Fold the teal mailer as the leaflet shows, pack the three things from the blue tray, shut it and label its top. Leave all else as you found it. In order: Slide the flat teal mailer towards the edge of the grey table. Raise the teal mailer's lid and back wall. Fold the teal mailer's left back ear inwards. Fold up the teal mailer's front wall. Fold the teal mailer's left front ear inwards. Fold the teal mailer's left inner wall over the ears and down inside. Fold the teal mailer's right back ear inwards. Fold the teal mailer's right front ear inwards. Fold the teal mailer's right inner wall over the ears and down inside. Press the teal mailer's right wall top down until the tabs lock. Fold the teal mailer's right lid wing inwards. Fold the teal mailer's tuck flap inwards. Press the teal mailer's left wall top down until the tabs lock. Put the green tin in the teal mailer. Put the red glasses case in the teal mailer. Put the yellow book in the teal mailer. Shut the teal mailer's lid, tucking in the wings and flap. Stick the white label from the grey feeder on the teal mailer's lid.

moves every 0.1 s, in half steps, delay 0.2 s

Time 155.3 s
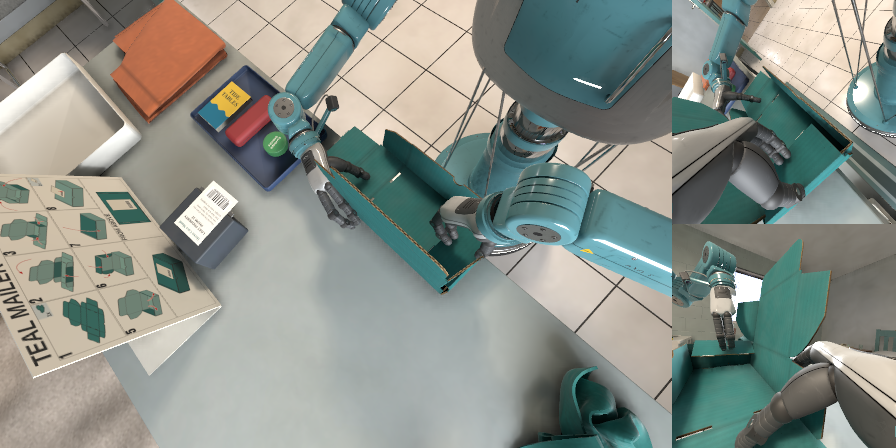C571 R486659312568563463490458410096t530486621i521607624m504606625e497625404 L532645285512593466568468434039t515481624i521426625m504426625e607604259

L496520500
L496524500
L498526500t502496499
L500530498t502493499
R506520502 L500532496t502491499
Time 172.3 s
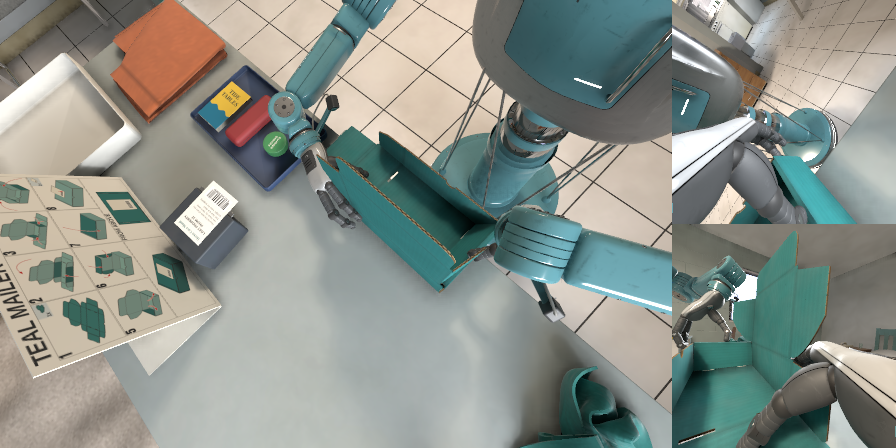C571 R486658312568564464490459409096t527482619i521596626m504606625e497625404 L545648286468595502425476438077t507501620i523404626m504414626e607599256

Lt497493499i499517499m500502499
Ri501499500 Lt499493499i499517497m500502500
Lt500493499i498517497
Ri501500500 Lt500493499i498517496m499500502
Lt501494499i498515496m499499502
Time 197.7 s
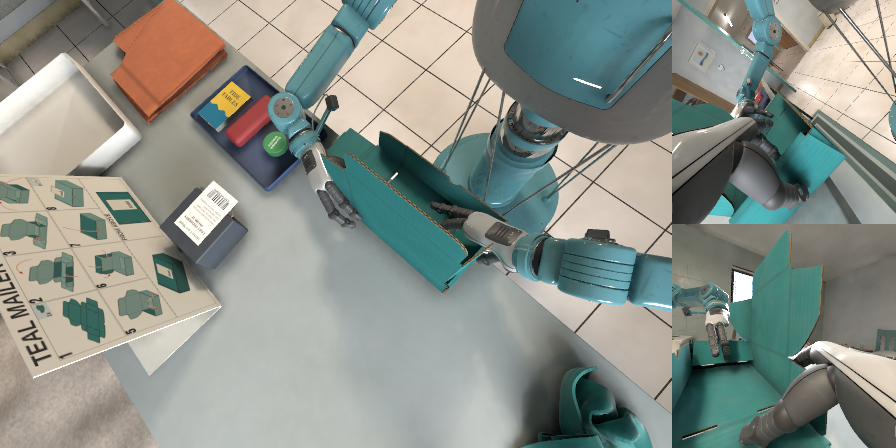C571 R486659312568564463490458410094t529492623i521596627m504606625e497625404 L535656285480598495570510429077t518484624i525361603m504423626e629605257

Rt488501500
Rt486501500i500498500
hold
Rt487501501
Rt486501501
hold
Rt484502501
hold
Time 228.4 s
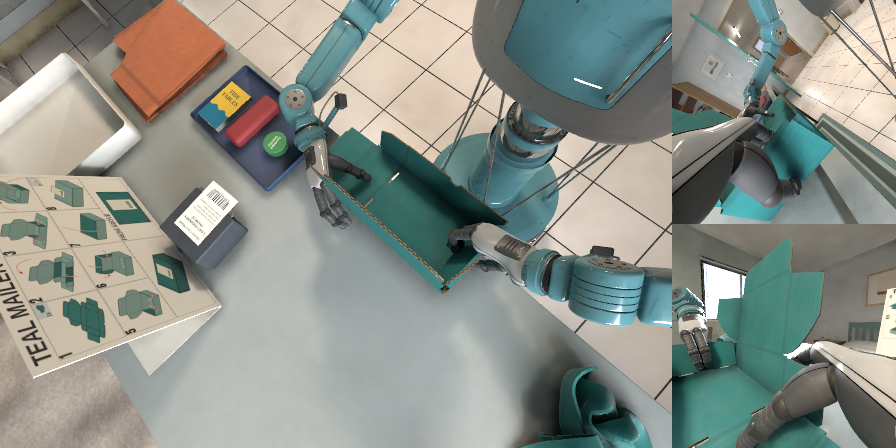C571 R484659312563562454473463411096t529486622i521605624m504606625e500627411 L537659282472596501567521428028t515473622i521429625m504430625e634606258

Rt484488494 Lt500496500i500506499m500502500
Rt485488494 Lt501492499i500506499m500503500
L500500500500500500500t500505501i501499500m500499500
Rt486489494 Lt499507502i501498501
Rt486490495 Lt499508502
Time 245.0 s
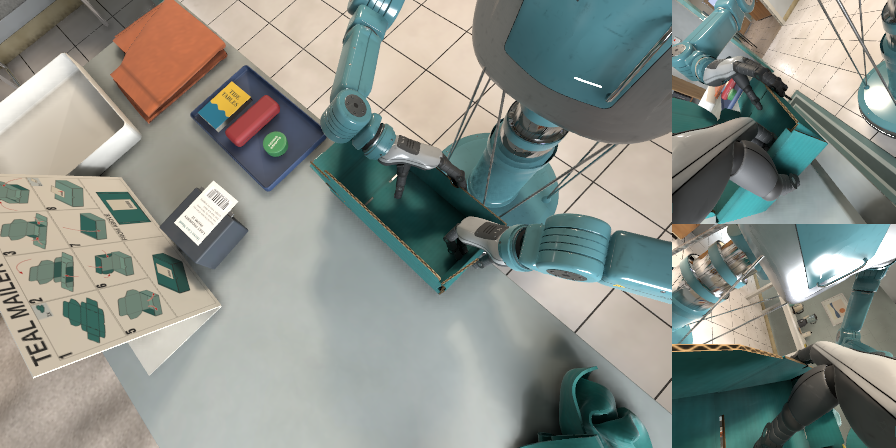C571 R520659315520589458595473488096t511489623i521605624m504606625e499626403 L537661282496597475570484430015t514468624i520437624m505437624e622602256

hold
Rt529507500
Lt503488497i500506499m500504499
Rt529507500m494495501 Lt504478491i500512496m500508497
L500506502t505470486i500517493m500510495
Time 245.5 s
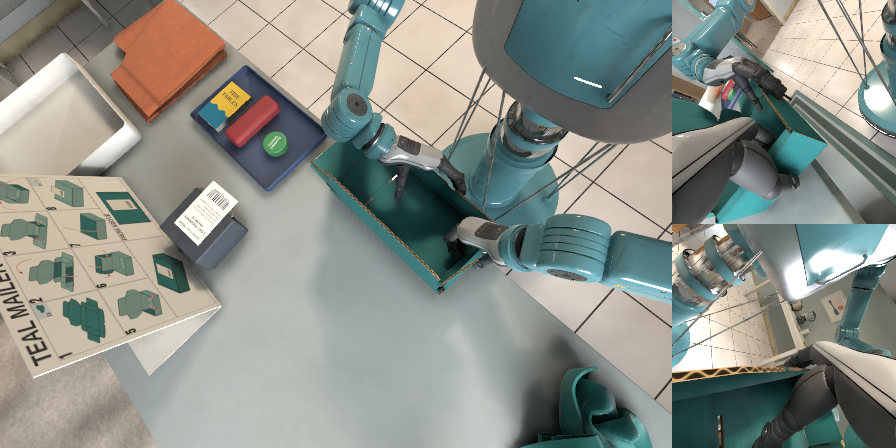C571 R520659315520589458595473487096t511489623i521605624m504606625e499626403 L537661282496597475570485430015t514467624i520437624m505438624e622602256

Li500515494m500509496
Rt528507500 Lt505473488m500508497
Rt527507500
Rt525507501 Lt506474488
Rt523507501
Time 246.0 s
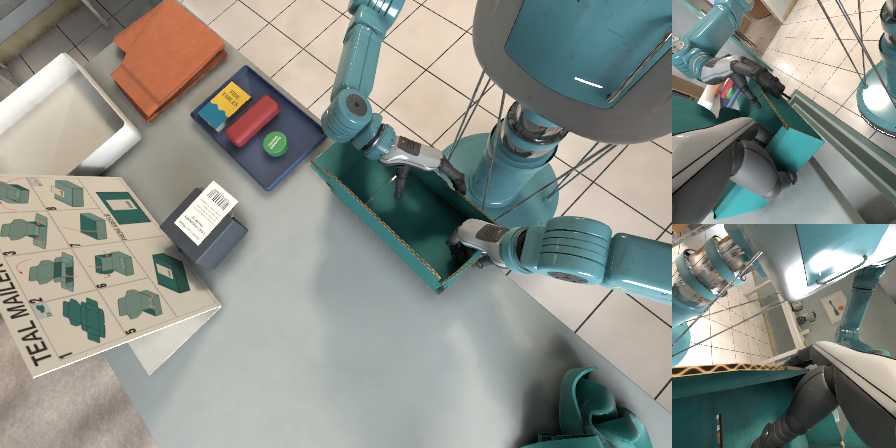C571 R520659314520589458595473488096t512488623i521605624m504606625e499626403 L538661281497597474570484430004t514462623i521444623m504443623e622602256

R498522502507506486500t522507502
R498522506507500486500t522507502
R498522506507494486500
R498522508507492486500t523507501
R498524510505492486500
R497524512505490486500t522506501
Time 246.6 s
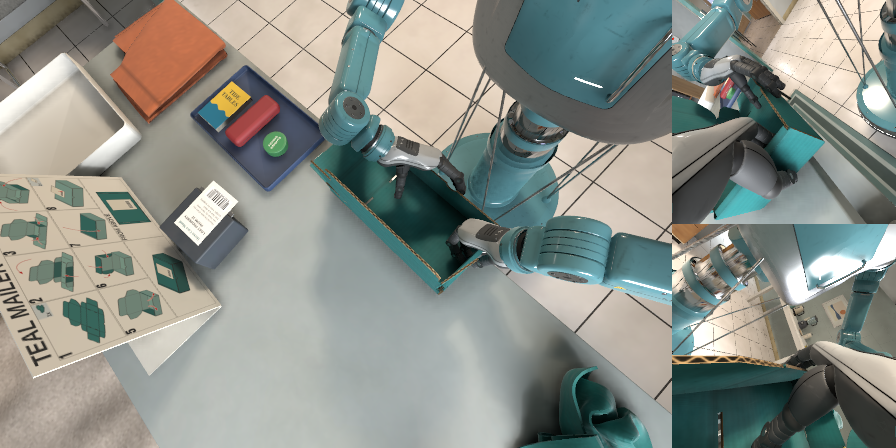C571 R520659315522589460596473492096t512489623i521605624m500605626e499626402 L538661281497597474570484430004t514462623i521443623m504443623e622602256

R497526512507488486500m501498500
R497526512507488486500
R499526512507492488500t519505501m504501500
Rm504503499
Rt518503500
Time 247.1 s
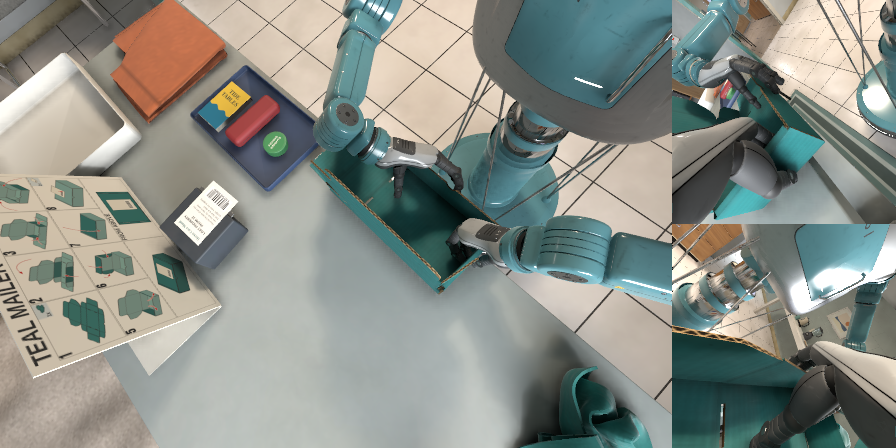C571 R520658316526589463596473502096t515490624i521605624m500603626e497624398 L538661281497597474570484430004t515462623i521443623m504443623e622602256

Rt518503500
Rm501501500
Rt517503500
Rt517502500
hold
Rt516502500
Rt514502500
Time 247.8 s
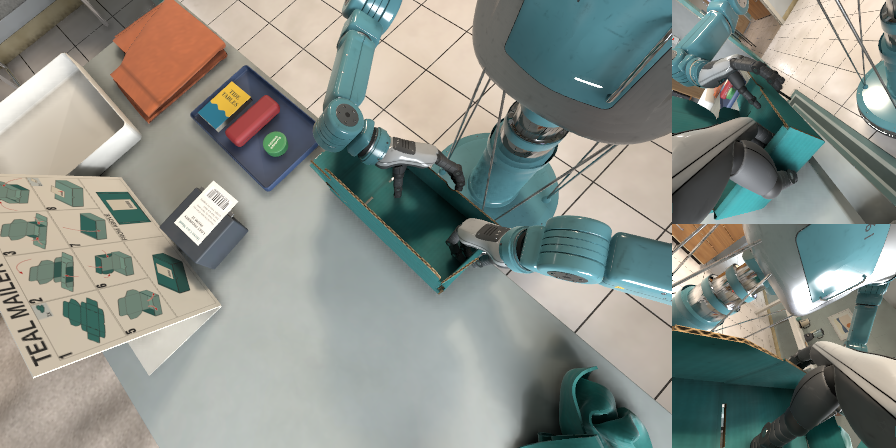C571 R520658317526589464596473503096t514489623i521605624m504606625e497624398 L538661281497597474570484430004t515462623i521443623m504443623e622602256

Rt513502500
Rt512502501
Rt510502501
Lt507473488i499511496
hold
Rt509501500
Rt508501500
hold
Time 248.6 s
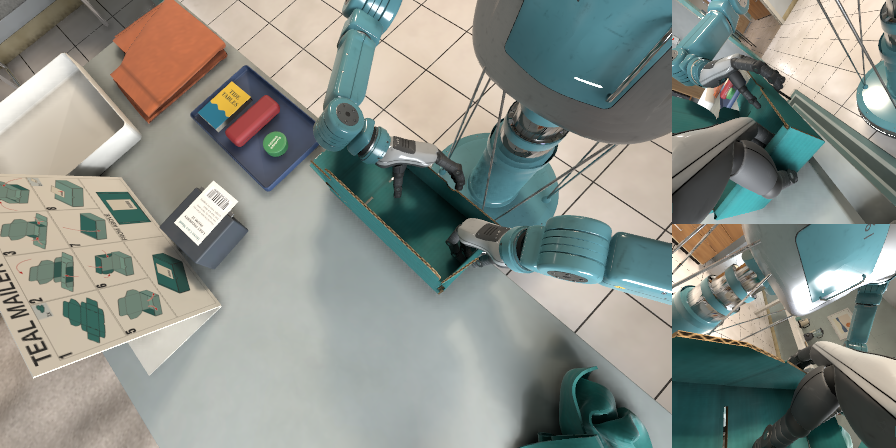C571 R520659317526589464596473502096t511489623i521605624m504606625e497624399 L538661281497597474570484430004t515462623i521443623m504443623e622602256

Rt507502501
hold
hold
Rt510501501
hold
hold
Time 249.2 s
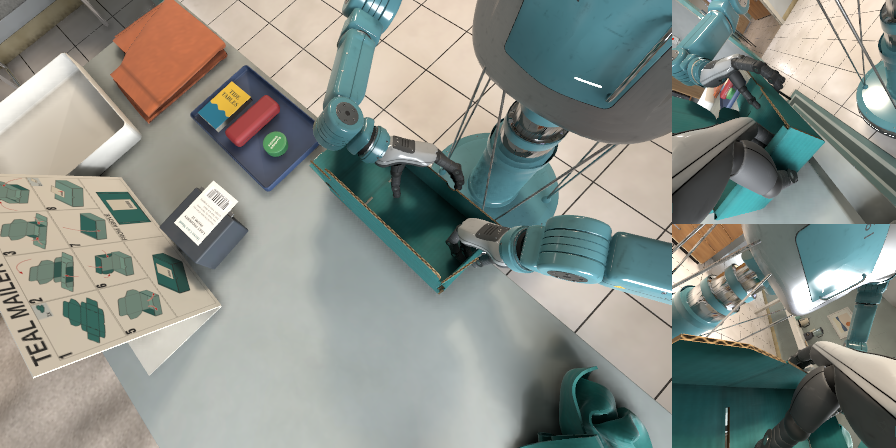C571 R520659317526590464596473502096t509489622i521605624m504606625e497624399 L538661281497597474570484430004t515462623i521443623m504443623e622602256

Rt510502500
Rt510503500
Rt509504501
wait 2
Rt508504501
Rt510503501
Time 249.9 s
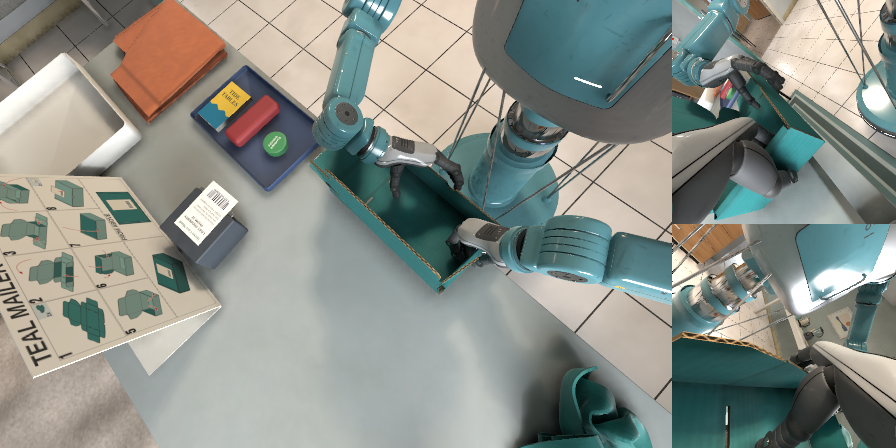C571 R519659317526590464596473502096t509490622i521605624m504606625e497624399 L538661281497597474570484430004t515462623i521443623m504443623e622602256

Rt511503501
hold
hold
hold
Rt511502501
Rt512502501
hold
hold
hold
hold
Rt513502501
hold
hold
hold
hold
hold
Rt514502501
hold
hold
hold
hold
Rt514502501
hold
hold
Rt515502501 Lt507473487
hold
hold
hold
hold
hold
hold
Rt515502501
hold
hold
Rt516503501
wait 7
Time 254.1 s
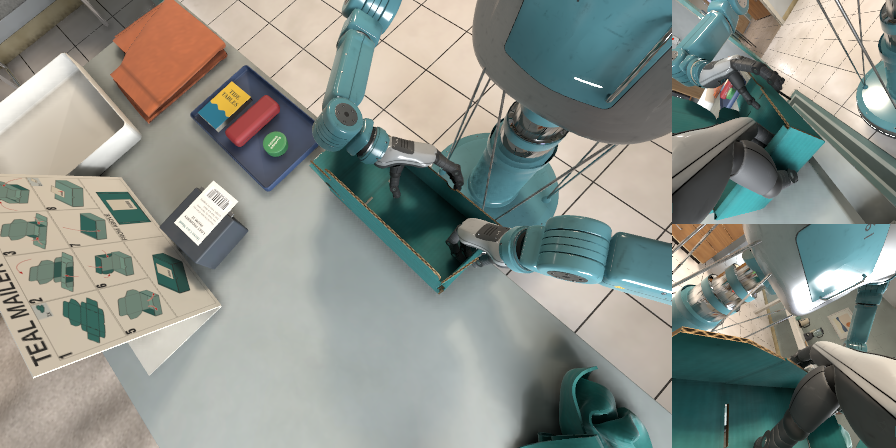C571 R519659317526589464596473502096t511490622i521605624m504606625e497624399 L538661281497597474570484430004t515462623i521443623m504443623e622602256

hold
hold
hold
hold
hold
hold
hold
hold
Rt516502501
hold
hold
hold
hold
hold
Rt516503501
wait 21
R506494510t510510504i500493502m500497500
R503460518t506516503i500486502m500491500 Lt507472486i499510496
R491414532t502518502i500484501m500488500
R468390543502506494500t497510499i500488500m500488500e458470540
R434420551506524498500t498501499i500496500m500488500
R402462554512542501500t499502499i500496500m500495500
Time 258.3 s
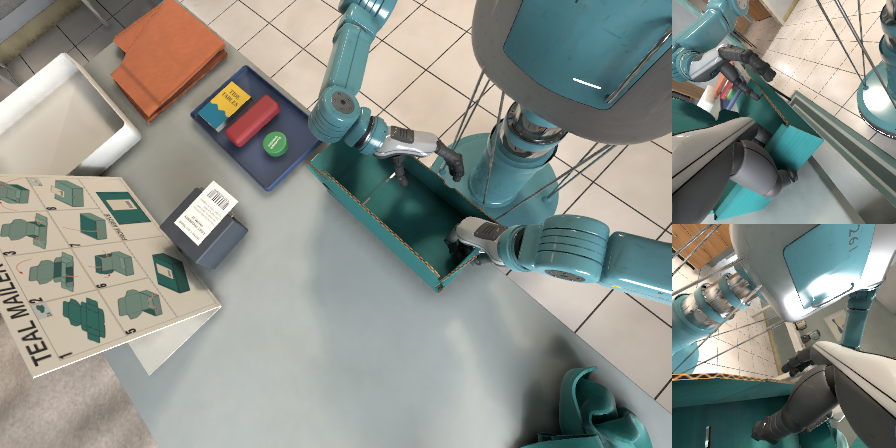C571 R519650321529589465595469502076t518504625i521592626m504598625e494623401 L537661282497597475569484430003t515461623i520442624m504442623e622603256

R382490553514554503500t499502500m500495500
R376504547516558505500t499504500i500498500m500499500 Lt507474487i500512495m501508496
R372512532516556505500t500513500i500493500m500495500
R371516514514550505500t500501500i500499500m500499500
R375518481510538504500t500497500m500498500
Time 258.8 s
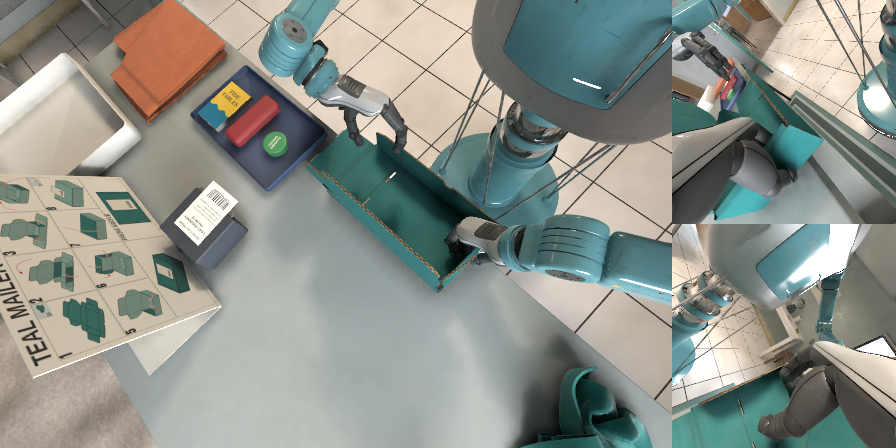C571 R494640334515593466589473464062t515509624i521585625m504587625e487614420 L537661282496597475569484430003t516461622i520442624m504442623e622603256

R380522449508528504500
R387526429506520502500
R401530426506516502500
R453542436504510504500
R510554450
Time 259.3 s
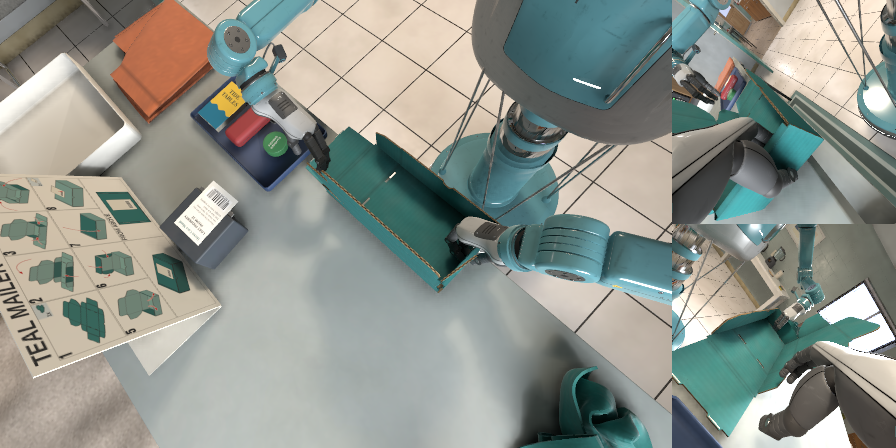C571 R461645328503596471573479435059t515510624i521584625m504584625e481610410 L537661282496597475569484430003t516461622i521442624m505442623e622603256

R544560462
R553554474
R552532512502500500500
R552506548
R558494557504500498500 Lt505475488
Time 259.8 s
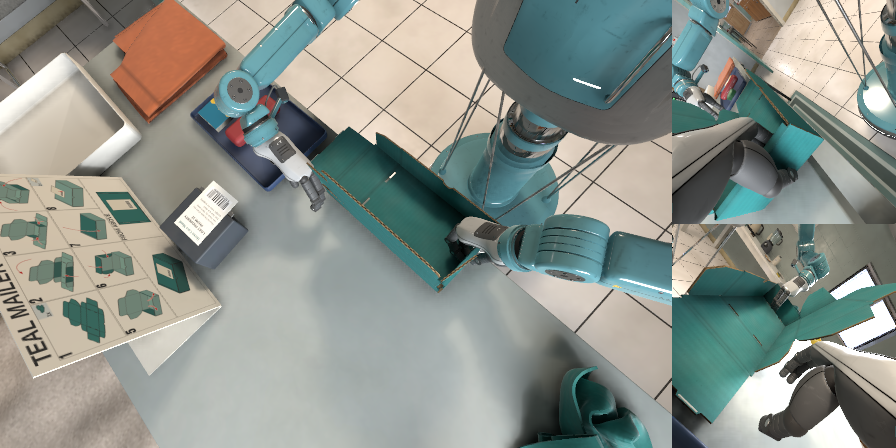C571 R461658316500596473570481432059t515510624i521584625m504584625e484613399 L537661282496597475569484430003t516461622i521442624m505442623e622603256

R564492539504500498500
R563494517504500498500
R558496503 Lt508474487i499511496m499511495
R557498488504500500500i501502500
R553500474504500502500
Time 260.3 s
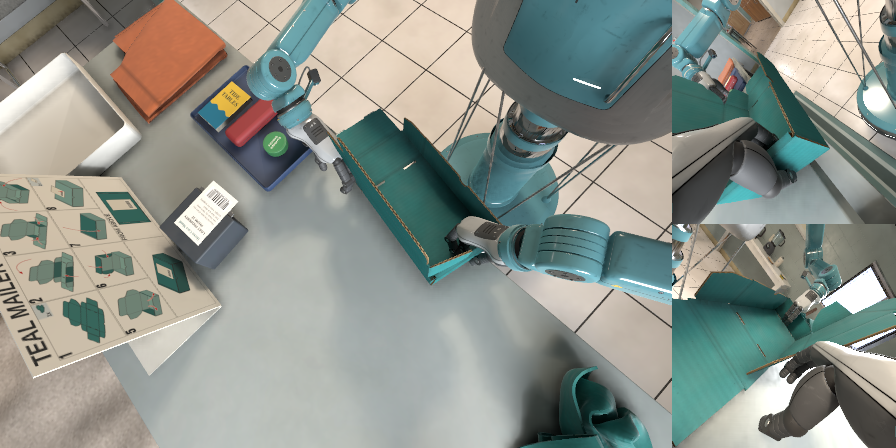C571 R476657326500597476570483430059t515510624i520583625m504584625e488617415 L537661282496597475569484430004t514462623i521444623m505440623e622603256

R550502460504500504500 Li499507497
R544506450504498504500i502507500m501501500 Lt505470486i499510495m501506498
R537508444502496506500i501510500 Lm501504499
R533510443502496510500i501513500m502505500
R530510449501494514500i500515499m502508500
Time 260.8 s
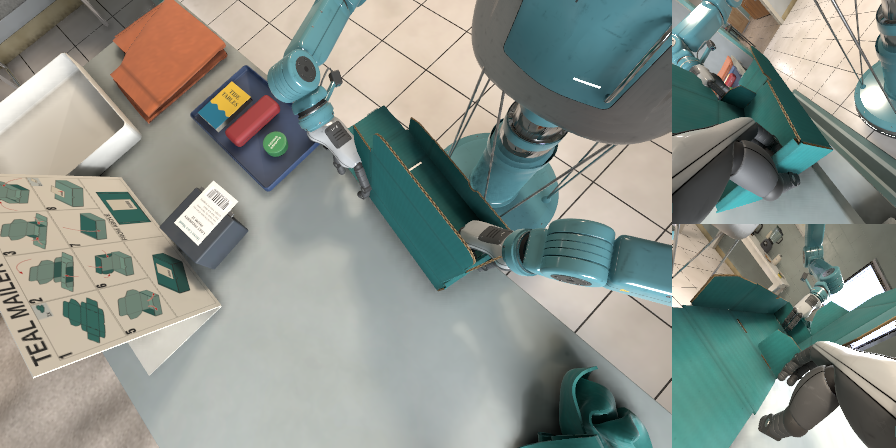C571 R485656321500597476568482429054t515510624i521576625m502581625e491619413 L539661280497597474570483430005t516467624i520448621m504445622e623602255

R532512457501492514500i500518499m503510500 Li501506497
R533512467i499520499m504512499
R535510482t503502500i499521499m505513499
R500500500500500500500t505506500i498519500m506509499 L500502498500500500500
Rt506508500m506507500
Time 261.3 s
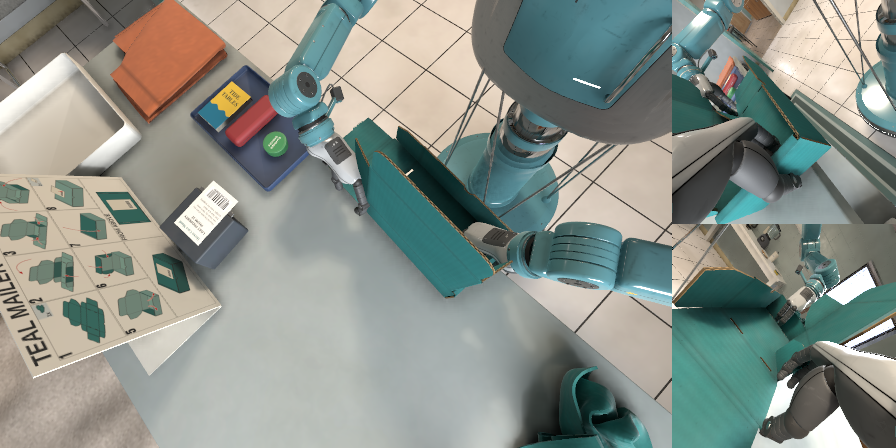C571 R484656313498596472567480429055t512508624i523576624m500579625e491620407 L540661279496597475570484430005t517470624i521451620m505448621e625602255

R492500496i496506500m505503500 Lt503468486
Rt506505500i495502500m504499500 Lt503472487i499510495m500505498
Ri495500500m503498500
Rt503508500i495493501m500498500 Lt503471487
Rt503520498i495483500m499493500
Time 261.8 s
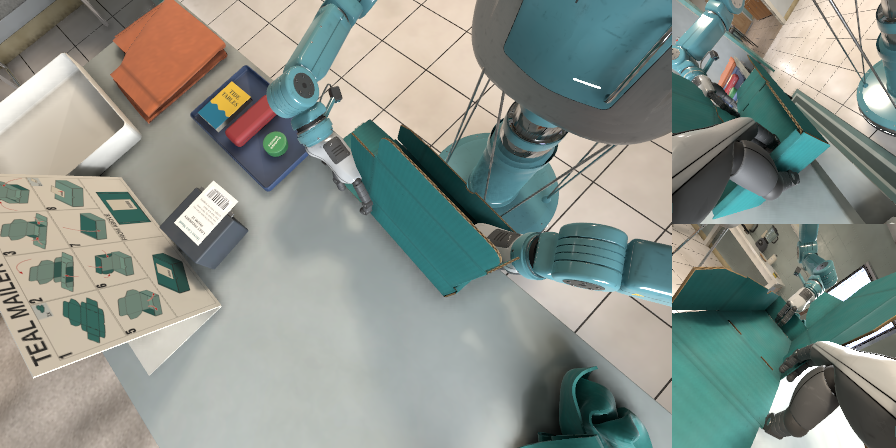C571 R484656314500596472567479429061t513513624i525590625m506587625e491620407 L540661279495597474570485431004t516465623i521447621m505445622e626602255

Rt504531493i495474498m499489499
Rt504525494i496475497m500489498
Rt504507498i496484498m501495499
Rt503492502i496492499m501501500
Rt503486503i496496499m501505501
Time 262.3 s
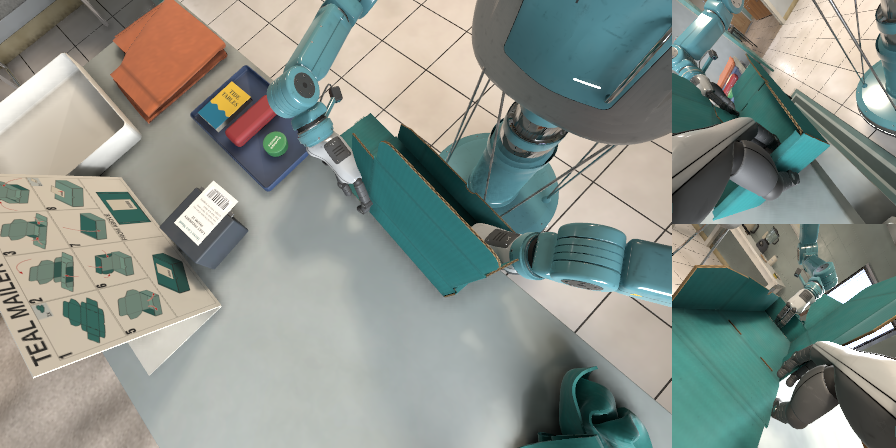C571 R485656313501596472568479430027t513536620i525579625m503577624e491620407 L540661279496597474570485430004t516465623i521447621m504445622e626602255

Rt506509502
Rt506516500m501502501
Rt506518498i496494500m501499500
Rt505510498m501497499
Rt505503500
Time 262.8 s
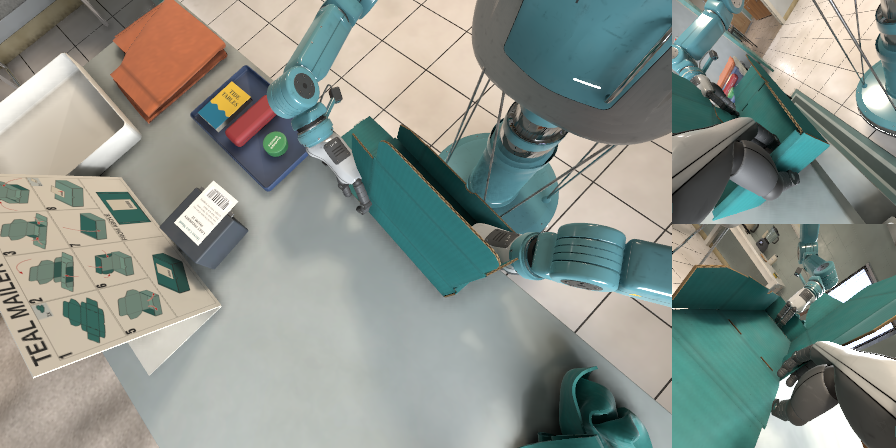C571 R484656313500596472568479429029t513535624i525581625m504579625e491620407 L540661279496597474570485430004t516465623i521447621m504445622e626602255

Rt505500500m501500500
Rt505500500i496494499m500503500
hold
hold
hold
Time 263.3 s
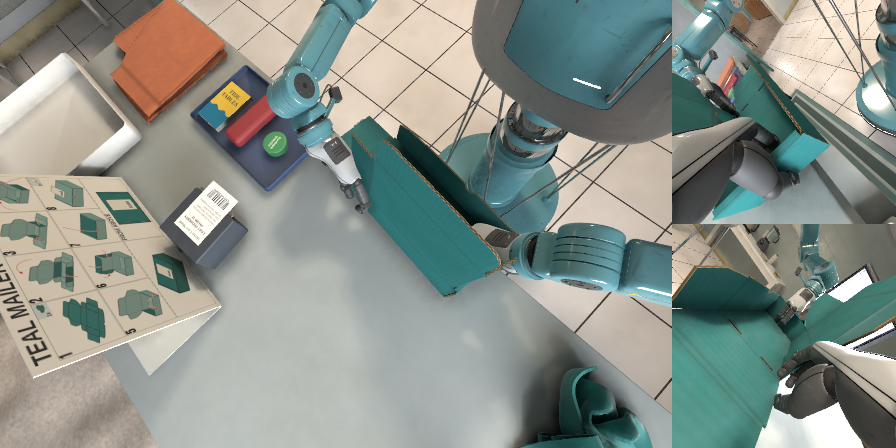C571 R484656313500596472568479429023t512540623i525581626m504576624e491620407 L540661279496597474570485430004t516465623i521447621m504445622e626602255

R496506496502500502500 L498506504500500496500
R494510492502498502500 L496506506500498494500
R492514490502498500500 L496508506500498494500
R492514490502498500500 L498508508500498494500
R492514490504498500500 L498508508500498494500
